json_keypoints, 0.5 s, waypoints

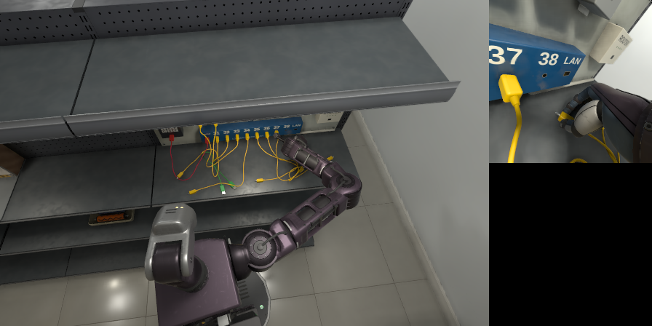R 501 -478 1086, 27 4 -96, 39 -92 7, 9, tips 13 28 104, 18 49 106, 4 50 105, -10 45 102, -23 45 92. Base. Camera -32 -100 2001, 48 -13 -87, -28 -96 -1
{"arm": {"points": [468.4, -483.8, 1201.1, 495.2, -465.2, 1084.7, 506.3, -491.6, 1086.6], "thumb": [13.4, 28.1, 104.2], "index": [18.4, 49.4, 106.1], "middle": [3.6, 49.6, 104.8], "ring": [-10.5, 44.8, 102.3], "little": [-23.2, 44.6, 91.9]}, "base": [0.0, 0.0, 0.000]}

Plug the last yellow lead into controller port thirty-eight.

{"arm": {"points": [409.7, -478.5, 1254.7, 453.2, -430.1, 1153.4, 459.5, -448.6, 1149.2], "thumb": [15.0, 49.1, 96.1], "index": [17.0, 35.7, 101.0], "middle": [3.8, 44.8, 102.8], "ring": [-10.0, 41.9, 101.2]}, "base": [0.0, -0.1, 0.000]}
